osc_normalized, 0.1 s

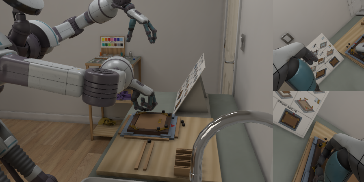R 621 208 55, 2 0 -100, 99 -13 2, 1, tips 24 43 133, 27 72 135, 9 56 81. L 553 475 371, 0 0 -100, -97 25 0, 119, tips 21 14 152, 30 -130 154, 6 -130 154. Base. Camera 855 -1153 574, -19 94 -29, 98 19 -2

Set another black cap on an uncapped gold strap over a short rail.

[-0.001, -0.005, -0.006, 0.000, 0.000, 0.000, 1.00, 0.000, 0.000, 0.000, 0.000, 0.000, 0.000, 0.000, 0.000, 0.000, 0.000, 0.000, 0.000, 0.000, 0.000, 0.000, -1.00, 0.000, 0.000, 0.000, 0.000, 0.000, 0.000, 0.000, 0.000, 0.000, 0.000, 0.000, 0.000]
